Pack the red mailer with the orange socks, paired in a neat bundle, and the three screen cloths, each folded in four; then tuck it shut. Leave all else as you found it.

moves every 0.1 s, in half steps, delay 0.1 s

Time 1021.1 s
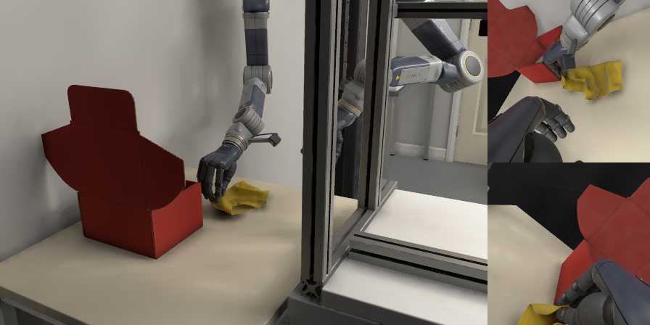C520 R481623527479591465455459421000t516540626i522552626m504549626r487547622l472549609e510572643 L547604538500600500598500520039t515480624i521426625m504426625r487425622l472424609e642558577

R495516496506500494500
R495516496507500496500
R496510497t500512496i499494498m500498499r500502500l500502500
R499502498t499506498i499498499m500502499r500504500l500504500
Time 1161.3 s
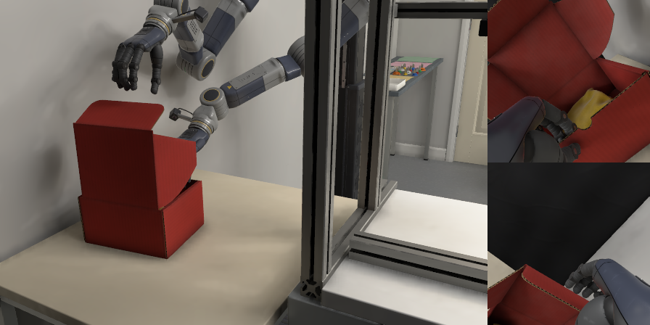C520 R445550514492596471457471414064t515508624i521586625m504587625r487587621l473589609e465552617 L456611527485594469543534584000t518458623i526446625m505445624r488447623l473443609e545548595

R477482515497514495500e525510484
R469484522498518492500e529512482
R467490530500520491500e532512480
R467496535501520490500e532512480
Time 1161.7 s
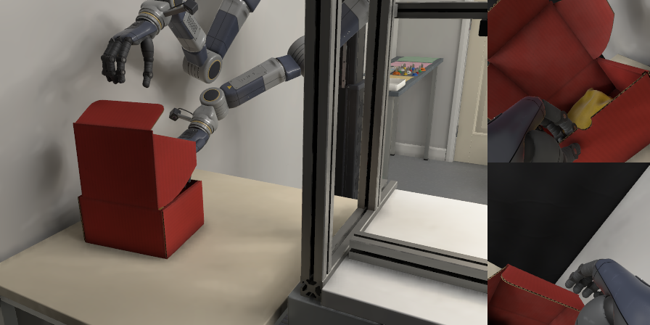C520 R439547518494595471446472420064t515508624i521586625m504587625r487587621l473589609e470554614 L456611527485594469543534584000t518458623i526446625m505445624r488447623l473443609e545548595

R470504537503518489500e530510483
R477508533503514489500e524506486
R486506524502510492500e517504490
R496504514503506496500e510502494 Li494518491r501503499
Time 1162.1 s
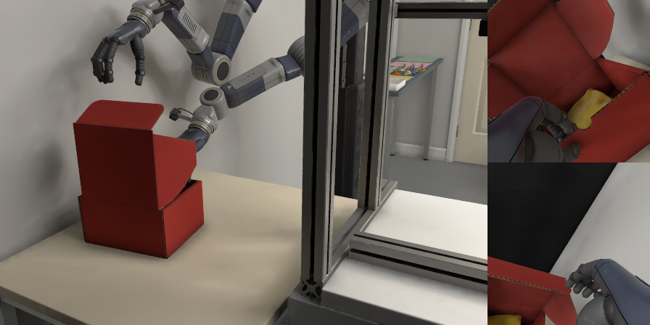C520 R432548525499596472435478427064t515508624i521586625m504587625r487587621l473589609e476556610 L456611527485594469543534584000t518458623i526446625m505445624r488447623l473443609e545548595

hold
R503498501 Li495517492
Li498515493m500502499l500501500
R503498501 Li501514494
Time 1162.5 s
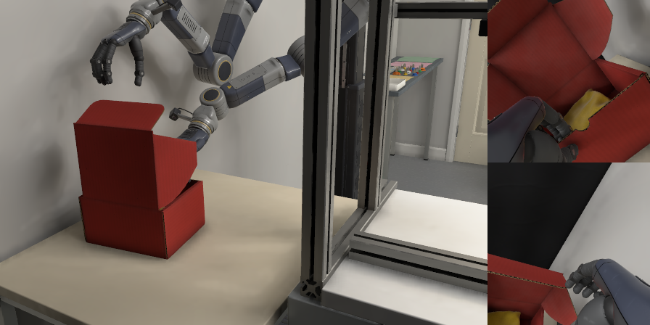C520 R432548526499596473433480428064t515508624i521586625m504587625r487587621l473589609e478556610 L456611527485594469543534583000t513458622i517445624m505445624r488446623l473443609e545548595

Li503512495l499501500
hold
Li500515494m500503499l500501500
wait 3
Rt500499500i500501500 L507496501
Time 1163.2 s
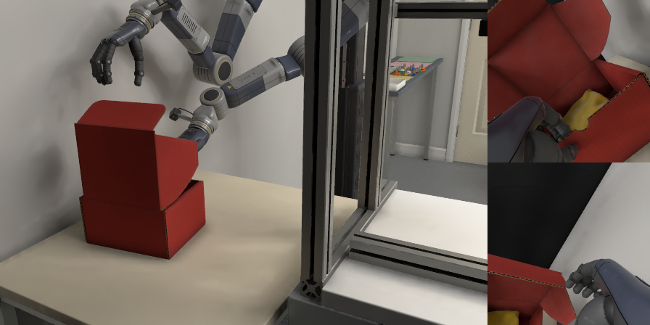C520 R431548526499596473433480428064t515508624i521586625m504587625r487587621l473589609e477556610 L456611527485594469543534583000t514458622i518445625m505445624r488446623l472443609e545548595

L511498499500502500500t503480491l500502499
Rm500501500l500501500 L515498498
L519498496500502500500
Rt500499500i500501500r500501500l500501500 L520496495500504500500
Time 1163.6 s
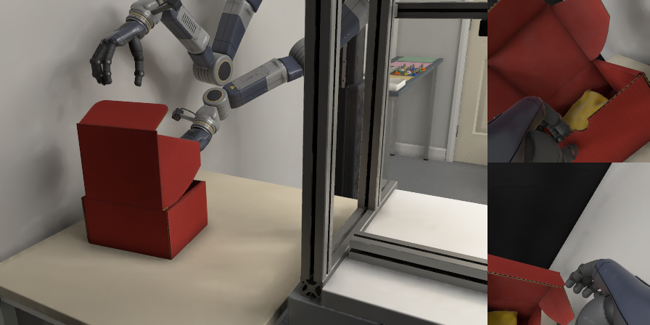C520 R431548526499596473433480428065t515507624i521587625m504587625r487587621l473590609e477556610 L458612527485594470544534583000t514458622i518445625m505445624r488447623l472444609e546549596

L523496496501506502500
Rt500498500i500501500m500501500r500502500l500501500 L528498496
L528498496498504501500
Ri500501500m500502500 L528498493497506499500
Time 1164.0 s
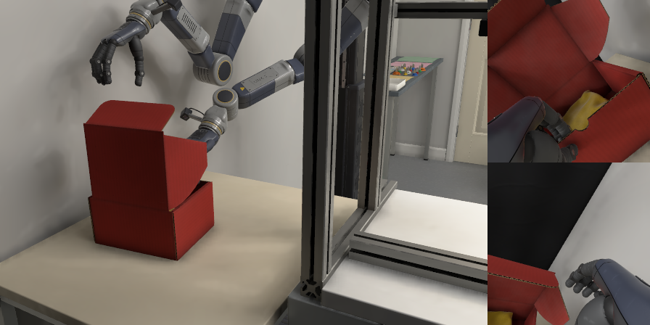C520 R432548526499596473433480428067t515506624i521588625m504588625r487589621l473591609e477556610 L462611526483594471547534581000t514457622i518445625m505445624r488447623l472444609e550552600

R503502501m500501500l500501500 L530496492500508500500e511506519
R503506501t500499500i500502500m500501500r500501500l500501500 L532496491500506500500t504480491i502516493r500502499l500500501e509504520
R504510503m500501500 L530498492500506500500
R504514503t500498500r500502500l500501500 L531498494500506500500
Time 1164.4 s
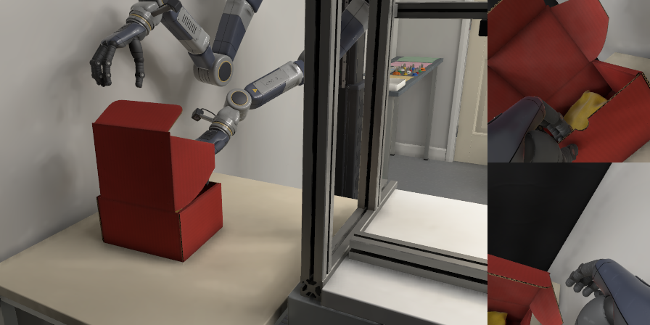C520 R431550526499596473433480428070t515505624i521589625m504589625r487590621l473592608e478557610 L468611524482594471551534579000t515458623i521445625m505445624r488447623l472444609e553554604

R501520502m500501500 L531498494500506500500i498517492l501503499
R501524502i500501500m500501500l500501500 L530498492500506500500
R501526502 L527498491500506500500
R501528502t500499500i500501500m500501500 L524496493498506501500e511506503
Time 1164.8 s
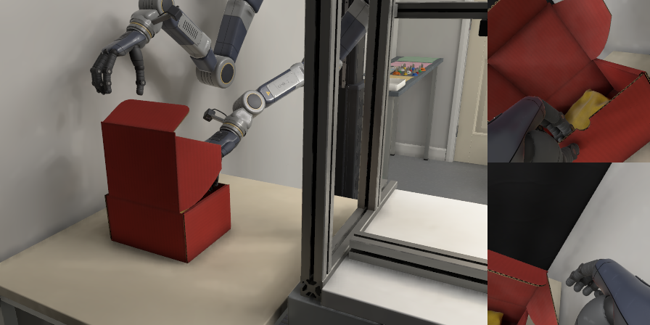C520 R431554526499596473433480428072t515503624i521590625m504590625r487591621l473592608e479559612 L474611522481594472555534576000t516458623i521445625m505445624r488447623l472445609e556555607

R502528503l500501500 L522498494498506501500e513508502
R504526503i500501500m500501500r500501500 L520498495
R503522501 L517498497500502500500
R503518501 L512496498500504500500
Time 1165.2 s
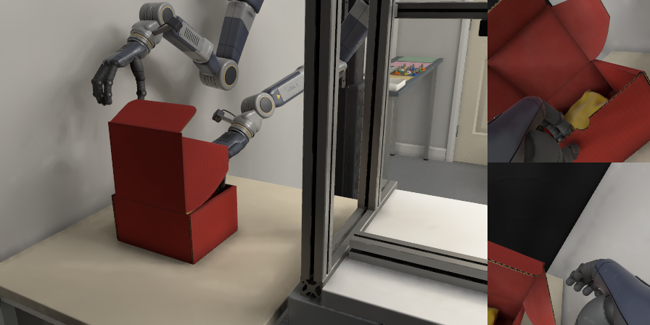C520 R431561527499596473433480428074t515502624i521591625m504591625r487592621l473592608e481561615 L478612521480594473558534574000t516458623i521445625m505445624r488447623l472445609e559557608

R501512502 L511496499l500501500
R501506502 L509498500
hold
hold
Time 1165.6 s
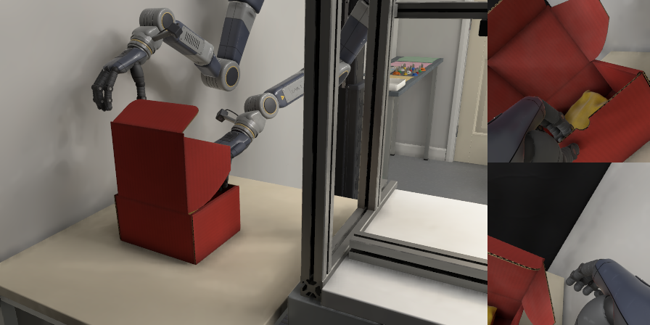C520 R431563527499596473433480428074t515502624i521592625m504592625r487592621l473592608e482562616 L480611520479594473559534573000t516458623i521445625m505445624r488447623l472445609e562559607

R504498503
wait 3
Lt502485494i499514494m500502499r500501499l501501500
Lt501495498i499505498m500501499r500501500
L503496501t500501500i500499500m500499500r500499500l500499500
Lt500502500i500498500m500497500r500498500l500498500
Lt500503500i500497500m500496500r500496500l500498500
Lm500498500l500497500
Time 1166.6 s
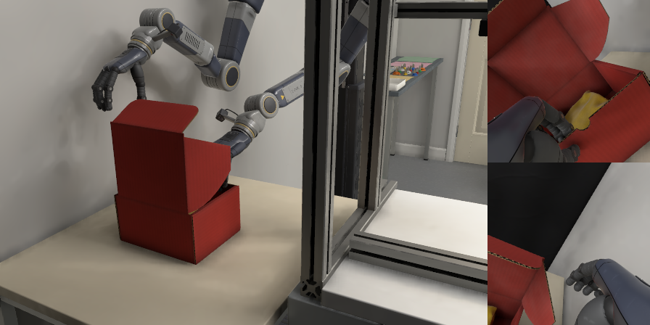C520 R431563527499596473433480428074t515502624i521592625m504592625r487592621l473592608e482562616 L480611520479594473559534573001t516460623i521443625m505444624r488446623l472444610e562559607

hold
Lt500502500i500499500r500496500l500494500
Lt499506501i500496500m500496501r500493499l500493500
L504498503t499506501m499495501l500494500
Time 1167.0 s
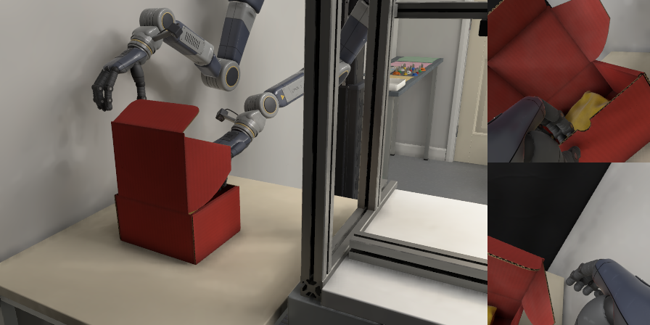C520 R431563527499596473433480428074t515502624i521592625m504592625r487592621l473592608e482562616 L480611520479594473559534573006t516462623i521441625m505442624r488442623l472440610e562559607

L504496503t499505501
hold
L504496500t500502500i500499500m500499500l500499500
L505486502t500502500i500499500
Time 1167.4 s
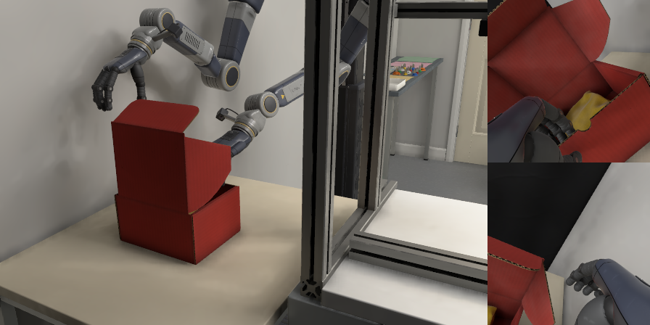C520 R431563527499596473433480428074t515502624i521592625m504592625r487592621l473592608e482562616 L480611521479594473559534573016t515468624i521437625m504437625r488436622l473435610e562559607

L505476502t500502500i500498500m500499500r500499500l500498500
L506470503m500499500
L508470502t500502500m500498500r500498500
R503500501 L510470501
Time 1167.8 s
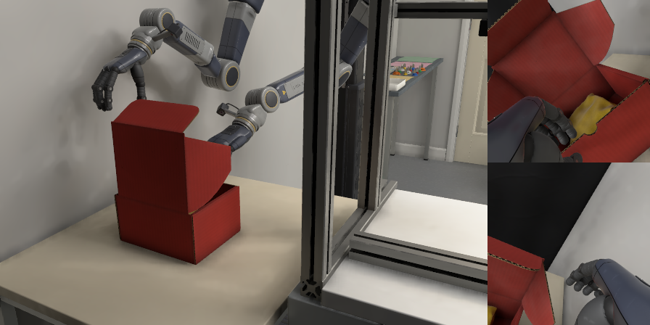C520 R431563527499596473433480428074t515502624i521592625m504592625r487592621l473592608e482562616 L480607521479594473559534573019t515470624i521436625m504436625r488435622l473433610e563560608

R503502498 L514468497503498501500t500504500i500497500m500496500r500496500l500497500
R503504496 L522468490m500497500
R503506496 L528468484505496502500t500504500i500496500m500496500r500496500l500496500
R503510496 L534468479506494503500t500504500i500496500m500497500r500497500l500496500
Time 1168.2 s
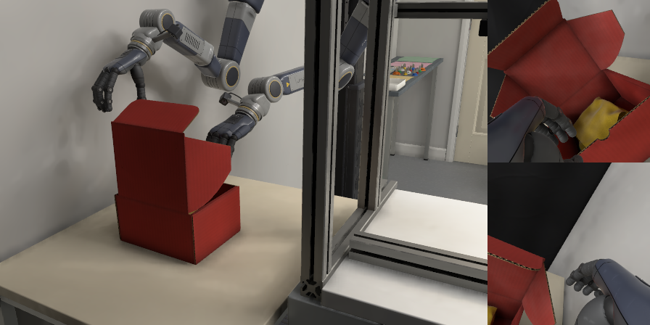C520 R431564526499596473433480428074t515502624i521592625m504592625r487592621l473592608e482562616 L483600520479594474558534574026t515474624i521433625m504432625r488432622l473430610e565561608

R502512495500498500500 L536466478506494503500t500504500i500496500m500496500r500496500l500496500
R502510495 L538466478507494501500t500504500i500495500m500496500r500496500l500495499
R500510496 L537466477507494501500t500504500m500496500r500496500e492496493
R500512496 L536468475506494503500t500505500i500495500m500495500r500495500l500495500e486494492
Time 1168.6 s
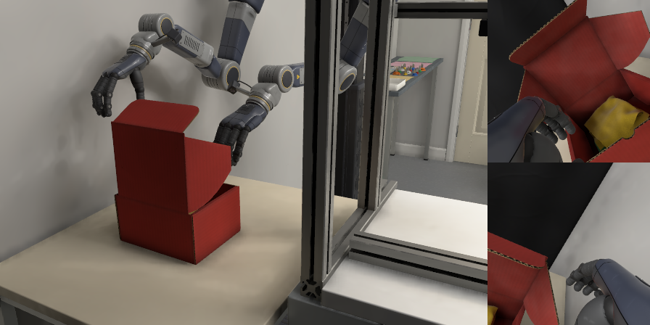C520 R430567525499596473434480428074t515502624i521592625m504592625r487592621l473592608e483562616 L490593515479595478554530578035t515478624i521428625m504428625r488427622l473425609e566562606

R503514496498498501500 L534470471506492503500
R503516498 L530472464508492502500t501507500i500494500m500494500r500494500l500494500
R502518499 L528472457509490504500t501504500i500497500m500497500r500497500l500497500
R502518499 L525474451510488506500t500508500i500492500m500493500r500493500l500495500
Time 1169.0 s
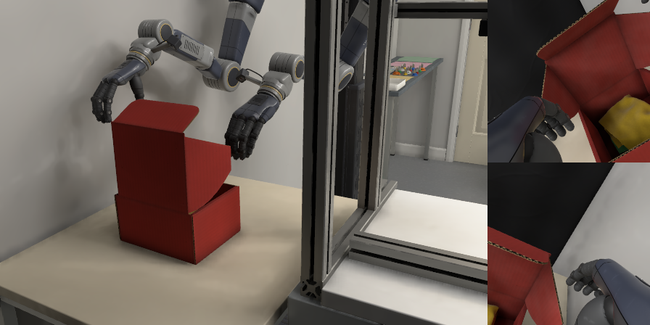C520 R430570524499596473435479427074t515502624i521592625m504592625r487592621l473592608e483562617 L497587509478596482550527583046t515484624i521423625m504422625r488422622l473420609e563561604

R503520501 L521476452510488506500t500503500i500497500m500497500r500497500l500497500
R503520501 L516478452507490505500t500509500i500491500m500491500r500491500l500494500
R503520501 L511480455506492503500t500503500i500497500m500497500r500497500l500497500
R503518501 L501486461504494503500t500507500i500494500m500494500r500494500l500496499
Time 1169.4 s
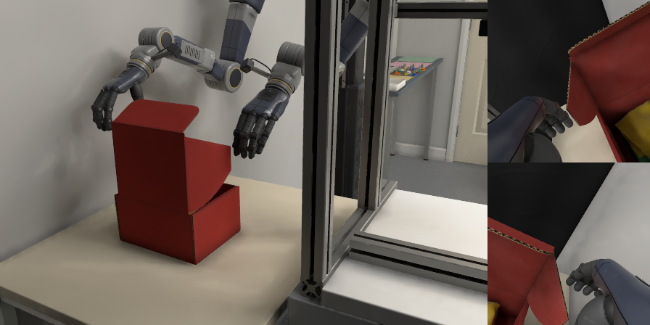C520 R430575524499596473435479427074t515502624i521592625m504592625r487592621l473592608e485563618 L501582498476596487541523588059t515490624i521416625m504416625r488415622l472413609e555557597

R504516503 L489492465503496501500t500503500m500497500l500497499
R502514503 L480496472t500505500i500496500m500495500r500496500l500496499
R501512502 L474496478m500497500l500497499
R503508501 L475498484t500502500l500498499
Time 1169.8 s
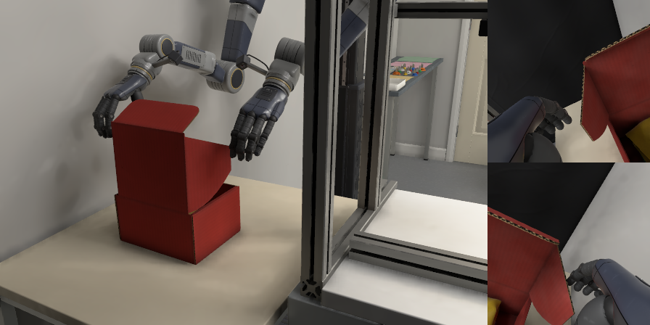C520 R430579524499596473435479427074t515502624i521592625m504592625r487592621l473592608e486564619 L499580490475596489539520590071t515496624i521410626m504410625r488409622l472408608e549552591

R503504501 L475498489
L476498495
L477498497e484484493
L487498498e489488497
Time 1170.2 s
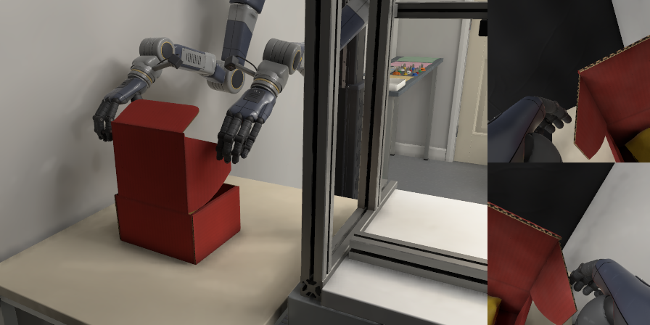C520 R430580524499596473435479427074t515502624i521592625m504592625r487592621l473592608e486564619 L493580487475596489539520590075t515498624i521409626m504408625r488408622l473410609e546549587

hold
hold
hold
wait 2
L503502501
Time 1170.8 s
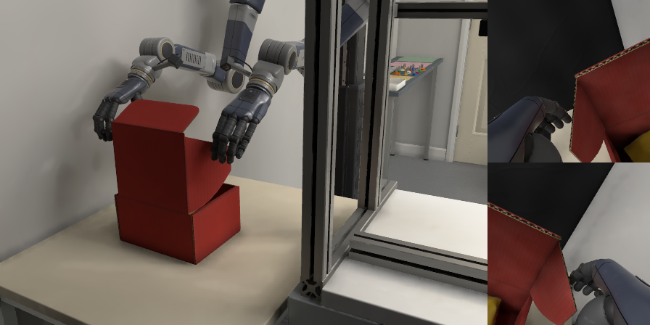C520 R430580524499596473435479427074t515502624i521592625m504592625r487592621l473592608e486564619 L491580487475596488538521590075t515498624i521409626m504408625r488408622l473410609e544547587

hold
hold
hold
R505498502 L501498506
R508498502 L499498510
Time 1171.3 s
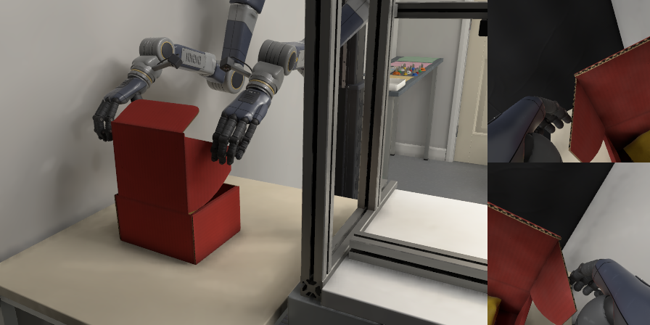C520 R430580524499596473435479427074t515502624i521592625m504592625r487592621l473592608e486564619 L491580487475596489538521590075t515498624i521409626m504408625r488408622l473410609e544548587

R511498503499500498500 L499500510
R511498503 L499498510500498500500
R511498503 L500498512
R511498503499502498500 L500498512
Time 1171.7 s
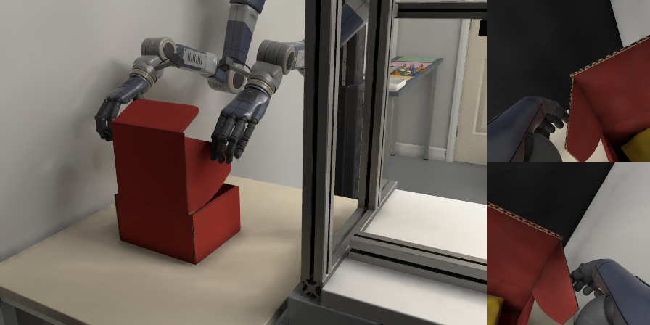C520 R431580524500596472434479427074t515502624i521592625m504592625r487592621l473592608e487565620 L490580489476596488538521590075t515498624i521409626m504408625r488408622l473410609e545548588

R513498502499500498500 L501500511501500502500
R514500504499498498500 L500500512500502504500
R515500506497498499500 L500500512
R515500506497498499500 L500500512502502503500
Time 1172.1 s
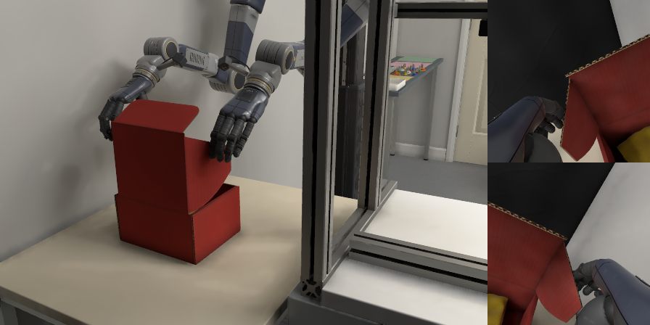C520 R434580525501596472434479427074t515502624i521592625m504592625r487592621l473592608e488565621 L490580491474596489538521590075t515498624i521409626m504408625r488408622l473410609e545549590

R515500506498498497500 L500502512502502503500
R515500506498498497500 L500502512501502502500
R515502506498498497500 L500502512502502503500i499500500
R515502503496498497500i500499500 L501502513502504503500
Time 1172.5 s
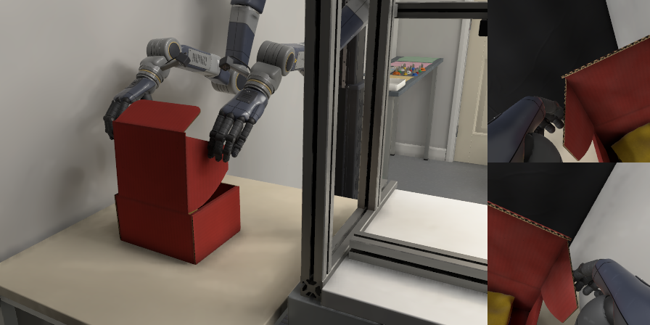C520 R436581526503595470435479427074t515502624i521592625m504592625r487592621l473592608e489566622 L489581493472596490539521590075t515498624i521408625m504408625r488408622l473410609e546550592

R515502503496498497500 L500502512502504503500
R518502504498496497500 L498502513503502505500
R515500503498496497500 L498502513503502505500i501500500
R515500503496498497500 L500502512500502504500
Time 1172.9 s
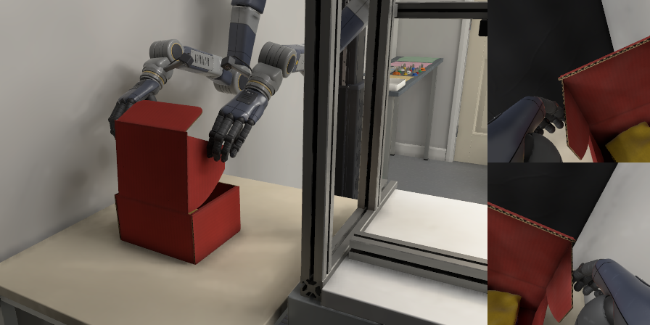C520 R439581526506595468436480426075t514502624i521592625m504592625r487592621l473592608e491567624 L488581496469595492540520589075t515499624i520408625m504408625r488408622l473410609e548551593

R515502503496498497500 L499502510500502504500
R514502501 L499502510502504503500
R514502501499496498500i500498501 L499502510
R514502501498496497500 L498502508501502502500i501501500
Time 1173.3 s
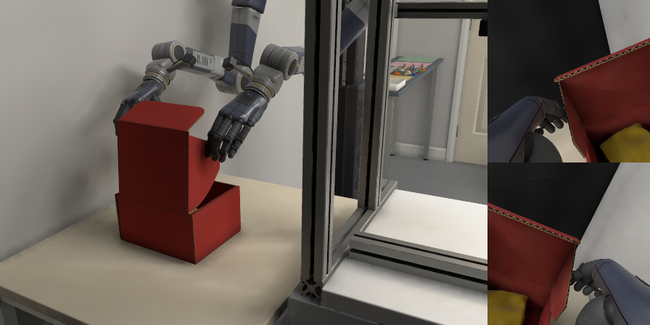C520 R442582526509594466436479426075t515502624i521592625m504592625r487592621l473592608e492568625 L487582498466594494541521589076t515499624i521407625m504408625r488408622l473410609e549552594

R513502502 L498502508502502503500
R513504502499498498500 L499502510502502503500
R513504502499498498500 L500502509i500501500
R511504503497498499500i501498500 L504504507501502502500
